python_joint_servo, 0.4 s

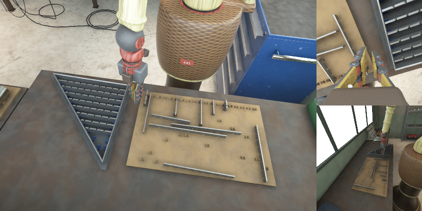R joints 24 16 51 100 1 13 -14, 423 -169 91, 1 0 -100, -19 -98 0, 12. Torso joints 388. Camera 856 15 714, -55 -11 -83, -26 97 4
arm.servo_j([0.412, 0.283, 0.887, 1.739, 0.025, 0.221, -0.243])
arm.gripper.move(0.012)
torso.move(0.388)

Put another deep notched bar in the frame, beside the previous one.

arm.servo_j([0.385, 0.219, 0.954, 1.839, 0.038, 0.125, -0.549])
